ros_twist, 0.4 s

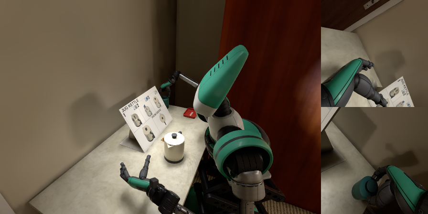R 359 -679 116, -2 0 -100, 98 -21 -2, 53, tips 14 12 125, 24 80 125, 6 80 125, -10 41 61, -22 40 55. L 503 141 174, 16 -98 13, -96 -12 27, 96, tips 15 12 123, 21 -106 124, 4 -106 125, -13 -107 122, -28 -104 102. Base. Camera 387 657 705, 1 -89 -46, -100 0 -2

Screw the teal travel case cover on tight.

right_twist: {linear: {x: 0.000, y: 0.004, z: -0.001}, angular: {x: 0.01, y: 0.01, z: 2.18}}
right_gripper: {position: 0.052}
right_thumb: {thumb_x: 0.000, thumb_y: 0.000, thumb_z: 0.000}
right_index: {index_x: 0.000, index_y: 0.000, index_z: 0.000}
right_middle: {middle_x: 0.000, middle_y: 0.000, middle_z: 0.000}
right_ring: {ring_x: 0.000, ring_y: 0.000, ring_z: 0.005}
right_little: {little_x: 0.001, little_y: -0.002, little_z: 0.012}
left_twist: {linear: {x: 0.000, y: 0.000, z: 0.000}, angular: {x: 0.00, y: 0.00, z: 0.00}}
left_gripper: {position: 0.096}
left_thumb: {thumb_x: 0.000, thumb_y: 0.000, thumb_z: 0.000}
left_index: {index_x: 0.000, index_y: 0.000, index_z: 0.000}
left_middle: {middle_x: 0.000, middle_y: 0.000, middle_z: 0.000}
left_ring: {ring_x: 0.000, ring_y: 0.000, ring_z: 0.000}
left_little: {little_x: 0.000, little_y: 0.000, little_z: 0.000}
cmd_vel: {linear: {x: 0.000, y: 0.000}, angular: {z: 0.000}}
